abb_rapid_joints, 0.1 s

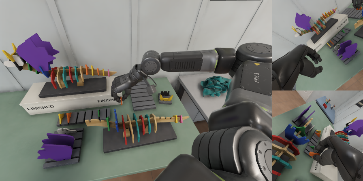R joints 119 78 -122 122 97 -41 -25, 408 -263 993, 19 -4 -98, 49 87 6, 0, tips 15 39 124, 24 55 125, 6 54 126, -10 41 57, -21 41 52. L joints 69 55 -40 116 81 -83 12, 447 202 1103, 5 -4 -100, -76 64 -6, 12, tips 15 -33 124, 24 -60 126, 6 -60 125, -10 -40 66, -22 -39 59. Torso joints 311. Base. Head -40 41. Camera 69 -55 1409, 55 -48 -68, -65 -76 2
T_ROB_R: MoveAbsJ [118.9,78.2,-122.2,122.1,97.5,-41.3,-24.7], vmax, fine, tool0;
T_ROB_R: g_MoveTo 0.2;
T_ROB_R: Set_thumb [14.9,39.3,124.5];
T_ROB_R: Set_index [23.5,54.9,125.0];
T_ROB_R: Set_middle [6.1,54.0,125.9];
T_ROB_R: Set_ring [-10.2,41.1,57.3];
T_ROB_R: Set_little [-21.5,40.6,51.8];
T_ROB_L: MoveAbsJ [68.5,55.4,-40.5,115.8,81.3,-83.3,12.4], vmax, fine, tool0;
T_ROB_L: g_MoveTo 12.3;
T_ROB_L: Set_thumb [14.8,-33.1,124.1];
T_ROB_L: Set_index [23.7,-60.4,125.5];
T_ROB_L: Set_middle [6.4,-60.4,125.3];
T_ROB_L: Set_ring [-10.1,-39.8,65.8];
T_ROB_L: Set_little [-21.6,-39.1,59.3];
Set_torso [311.5];
Set_base [0.0,0.0,0.0];
Set_head [-40.3,41.5];

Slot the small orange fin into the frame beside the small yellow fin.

T_ROB_R: MoveAbsJ [121.0,90.7,-119.9,126.7,100.1,-49.7,-32.1], vmax, fine, tool0;
T_ROB_R: g_MoveTo 0.3;
T_ROB_R: Set_thumb [17.7,65.0,112.9];
T_ROB_R: Set_index [21.4,42.2,119.6];
T_ROB_R: Set_middle [5.4,41.2,119.1];
T_ROB_R: Set_ring [-10.4,41.2,57.3];
T_ROB_R: Set_little [-21.0,40.5,51.8];
T_ROB_L: MoveAbsJ [68.6,55.4,-40.5,115.9,81.2,-83.4,12.5], vmax, fine, tool0;
T_ROB_L: Set_thumb [14.8,-32.9,124.1];
T_ROB_L: Set_index [24.1,-60.2,125.0];
T_ROB_L: Set_middle [6.4,-60.6,125.4];
T_ROB_L: Set_ring [-10.5,-39.9,65.7];
T_ROB_L: Set_little [-21.2,-39.1,59.7];
Set_head [-40.2,41.5];
